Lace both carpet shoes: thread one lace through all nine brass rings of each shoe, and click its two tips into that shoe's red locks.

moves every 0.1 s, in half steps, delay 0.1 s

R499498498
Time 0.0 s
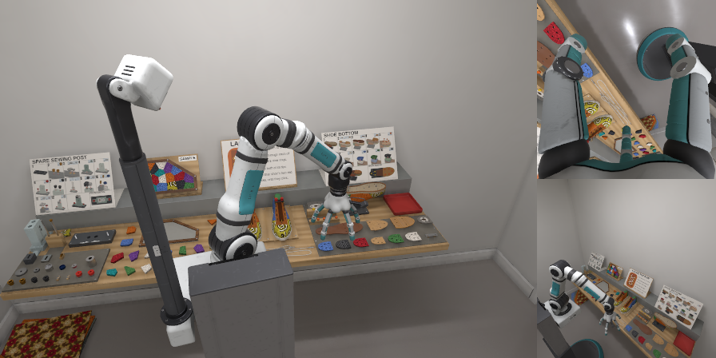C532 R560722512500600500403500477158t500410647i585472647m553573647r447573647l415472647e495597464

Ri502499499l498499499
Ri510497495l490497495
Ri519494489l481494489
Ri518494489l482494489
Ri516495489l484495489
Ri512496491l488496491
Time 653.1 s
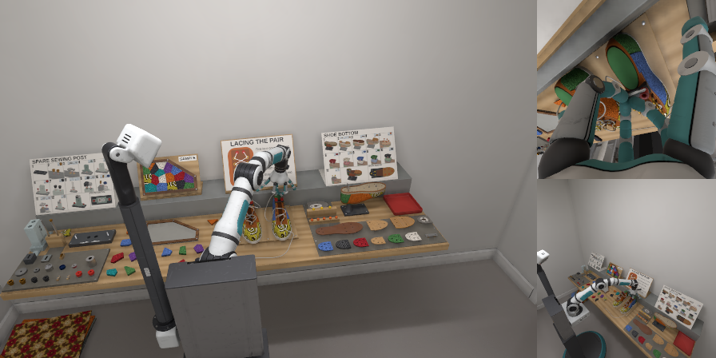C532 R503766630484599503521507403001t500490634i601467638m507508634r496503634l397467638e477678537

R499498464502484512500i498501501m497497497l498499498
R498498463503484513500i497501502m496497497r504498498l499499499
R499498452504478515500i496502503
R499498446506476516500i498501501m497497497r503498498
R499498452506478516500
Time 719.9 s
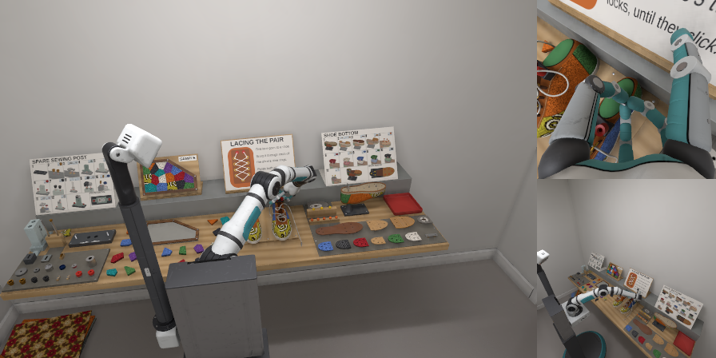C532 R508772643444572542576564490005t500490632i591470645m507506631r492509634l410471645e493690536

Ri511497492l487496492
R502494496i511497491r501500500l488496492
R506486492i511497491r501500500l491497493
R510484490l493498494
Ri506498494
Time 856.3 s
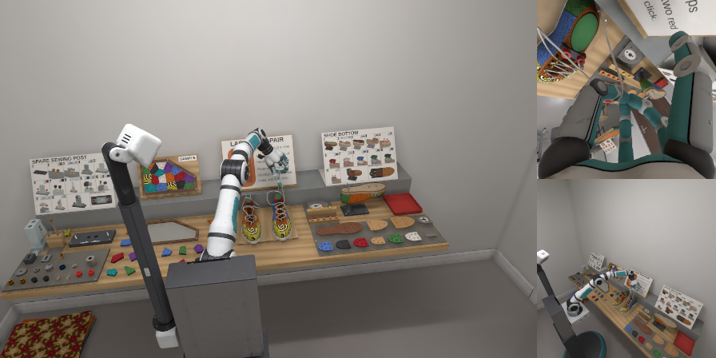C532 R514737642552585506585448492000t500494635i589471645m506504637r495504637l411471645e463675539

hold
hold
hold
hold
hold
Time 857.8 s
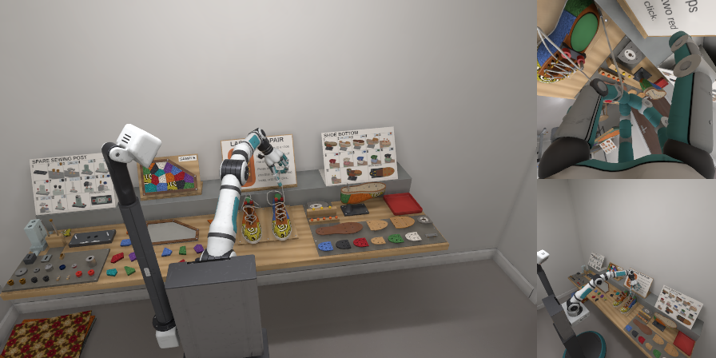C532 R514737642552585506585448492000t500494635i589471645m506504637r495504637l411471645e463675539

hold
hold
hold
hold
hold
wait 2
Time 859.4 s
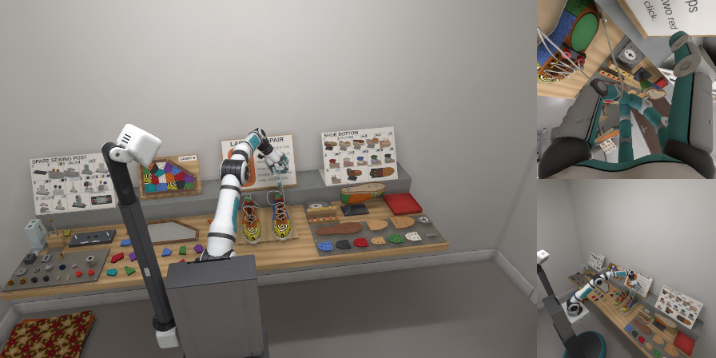C532 R514737642552585506585448492000t500494635i589471645m506504637r495504637l411471645e463675539

hold
hold
hold
hold
hold
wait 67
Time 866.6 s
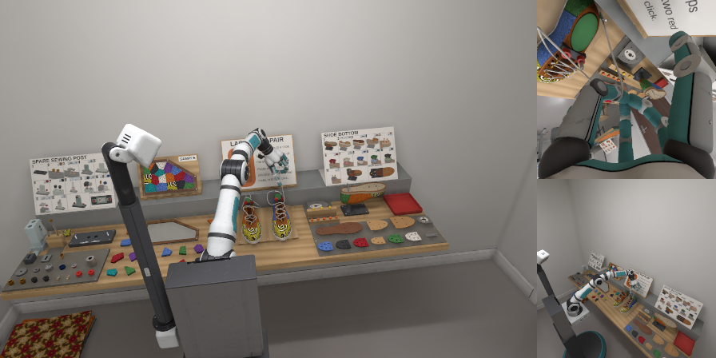C532 R514737642552585506585448492000t500494635i589471645m506504637r495504637l411471645e463675539

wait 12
R513498497504508502500
R526498497508514501500
R535498495511518501500
R536498493514522501500
R536496493514522501500
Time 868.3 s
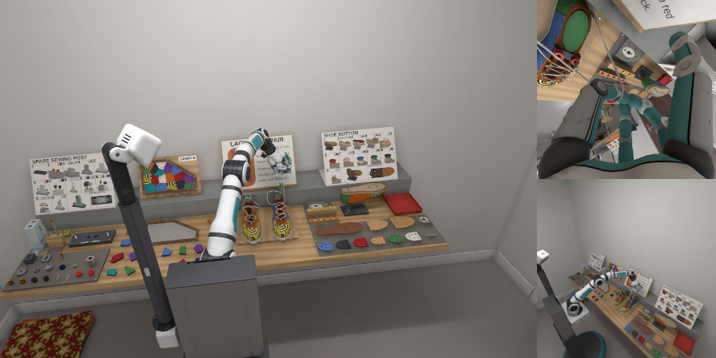C532 R520737642552585506584450479000t500494635i589471645m506504637r495504637l411471645e466676539

R536496493514522501500
R535498486514526501500
R534500475513530500500
R526500463510532500500
R520500452507532499500
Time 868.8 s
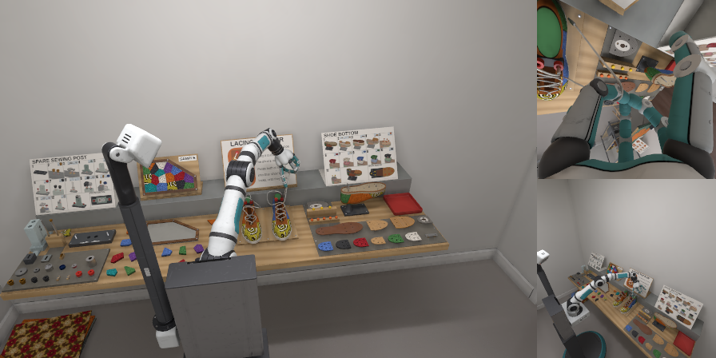C532 R529738638553585503576455453000t500494635i589471645m506504637r495504637l411471645e469675537

R516502448506532498500
R513504447505532496500
R512504446503532497500
R511504444504530499500
R511504441504528499500
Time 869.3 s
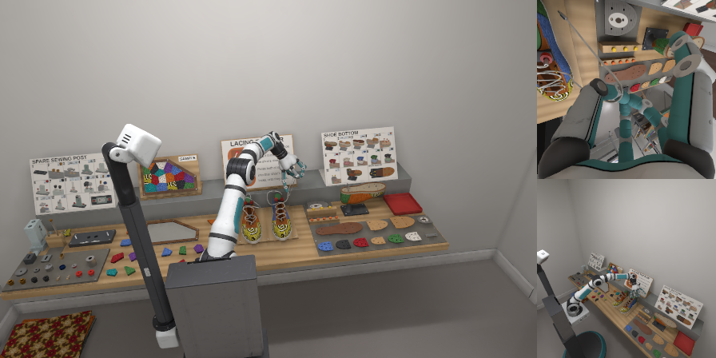C532 R533739624554584492558456431000t500494635i589471645m506504637r495504637l411471645e470670532

R510506443503526500500
R507508442501524502500
R507508442503524503500
R506508441501522504500
R504510442500522503500
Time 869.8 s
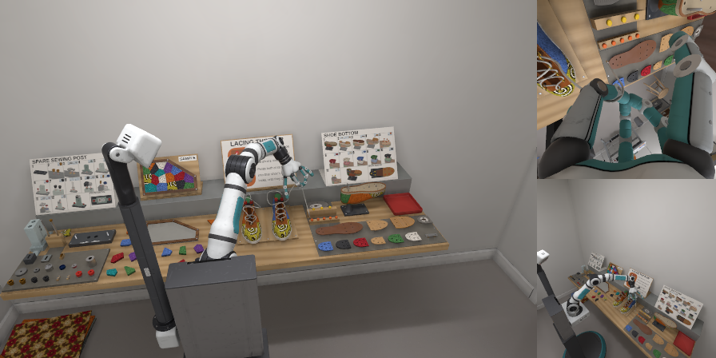C532 R535741611550585483542459419000t500494635i589471645m506504637r495504637l411471645e471665527

R504512442500522503500
R505512444501520504500
R505514446499518506500
R505516449498518507500
R506518451498518507500
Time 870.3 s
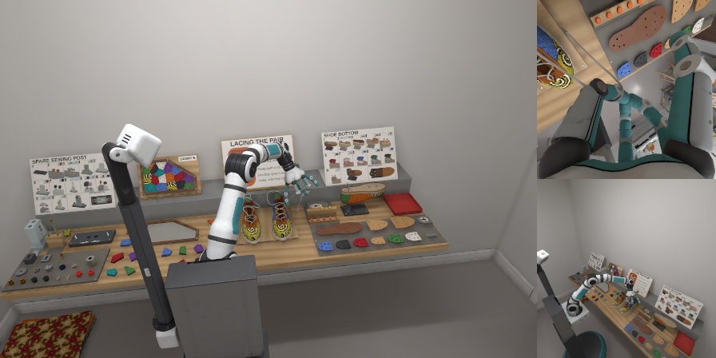C532 R536745596543587475528460412000t500494635i589471645m506504637r495504637l411471645e472660521

R506518451498516507500
R506520451498514507500
R506520454499514508500
R506520456499516508500
R505520459499516508500
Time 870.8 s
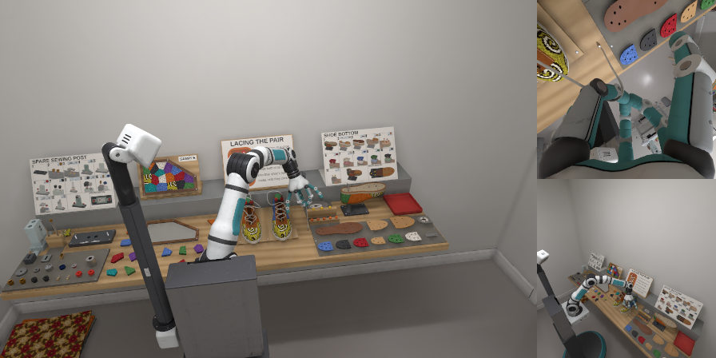C532 R538751582532589467516461409000t500494635i589471645m506504637r495504637l411471645e475658517

R505522462499514508500
R505522465499514508500
R504520468502514509500
R504520471502512509500
R502518475502512509500
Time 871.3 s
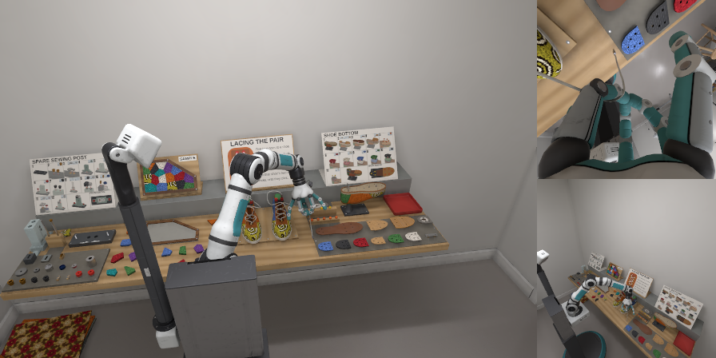C532 R539758573520591464507462408000t500494635i589471645m506504637r495504637l411471645e479658516

R501518476502512509500
R502518477502510509500
R502518477504510507500
R502518477504512507500
R502516480502512509500
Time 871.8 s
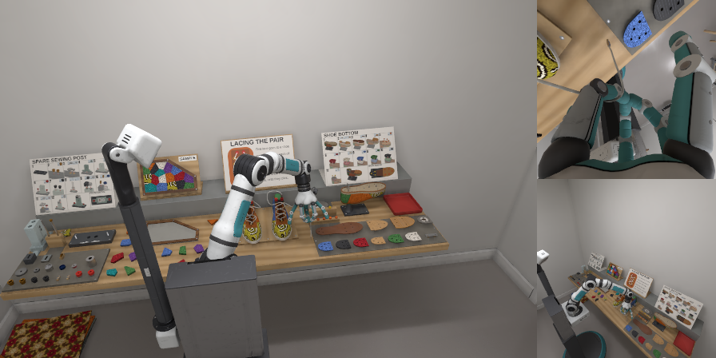C532 R539763567510593464501464407000t500494635i589471645m506504637r495504637l411471645e482659515

R503518479502510509500
R502518480502510509500
R501516479502510509500
R502514480502508506500
R501508489501506504500
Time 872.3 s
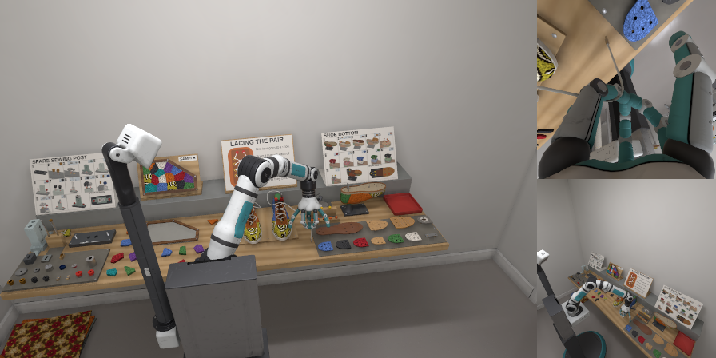C532 R540768562498594465494465406000t500494635i589471645m506504637r495504637l411471645e486660513

hold
R499498498
hold
hold
hold
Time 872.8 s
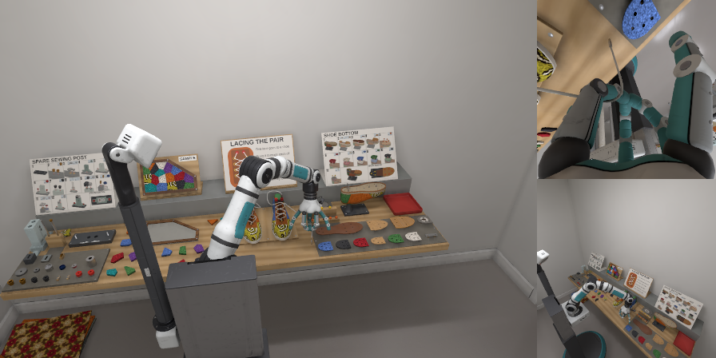C532 R540769561496594465493465407000t500494635i589471645m506504637r495504637l411471645e486660513

hold
hold
hold
hold
hold
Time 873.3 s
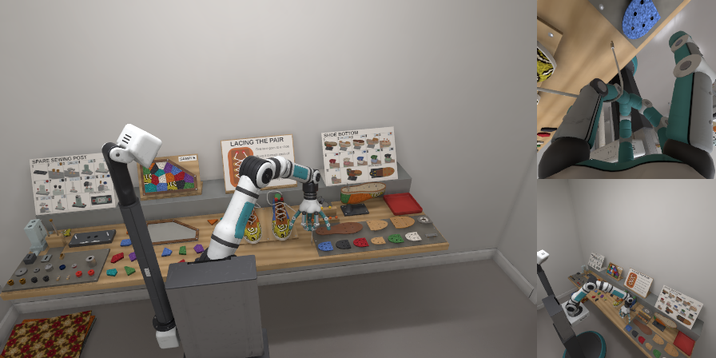C532 R540769561496594465493465407000t500494635i589471645m506504637r495504637l411471645e486660513

hold
hold
hold
hold
hold
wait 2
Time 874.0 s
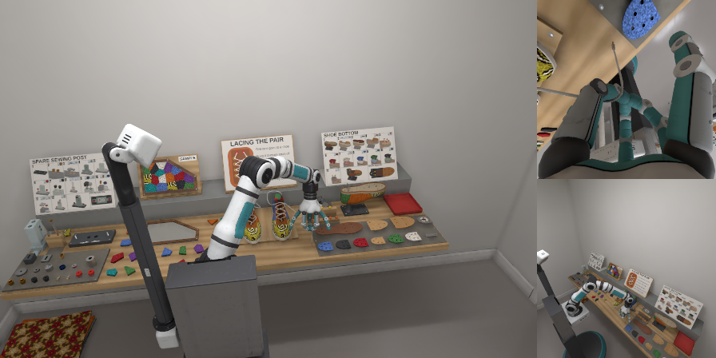C532 R540769561496594465493465407000t500494635i589471645m506504637r495504637l411471645e486660513

hold
hold
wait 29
R488498492503500500500
R476500486
R467498486504500499500
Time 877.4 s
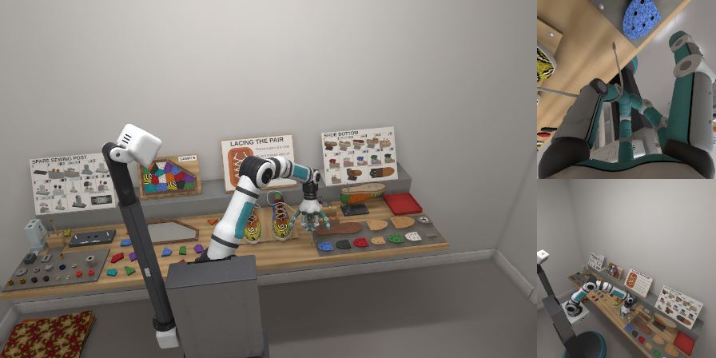C532 R539769561496594466493466406000t500494635i589471645m506504637r495504637l411471645e486660513

R462500485504500499500
R462500485506500501500
R463500484506500501500
R463500484506500501500
R463502484506500501500
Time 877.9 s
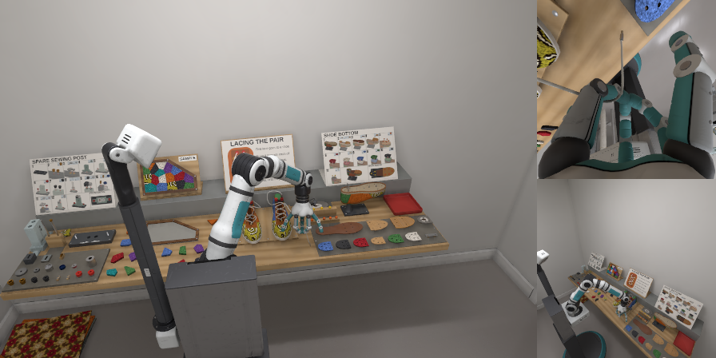C532 R529770557497595470493470405000t500494635i589471645m506504637r495504637l411471645e479653507

R467506488504500502500
R472510492506500501500
R479512497507500502500
R482514497507500502500
R483516498506500501500
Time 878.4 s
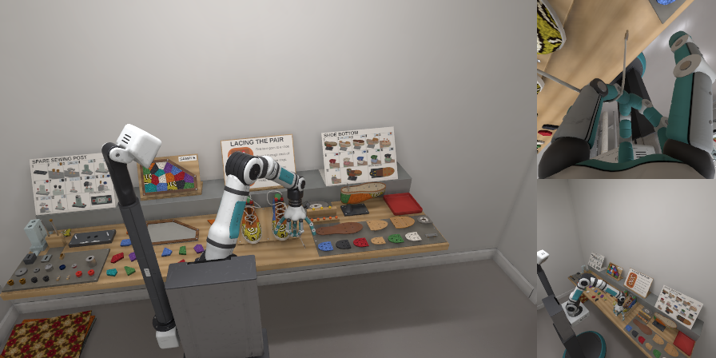C532 R521772556496597475493475403000t500494635i589471645m506504637r495504637l411471645e476651504

R480516498507500499500
R482516500509498498500
R482518500509498498500
R482518500510498500500
R483520501512496498500
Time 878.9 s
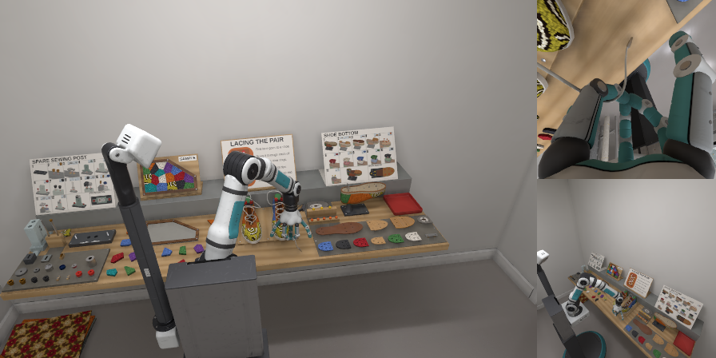C532 R516778556497598482494482402000t500494635i589471645m506504637r495504637l411471645e474650503

R483520501510496497500
R481520503510498497500
R481520503510498497500
R483520501512496498500
R484520503513496500500
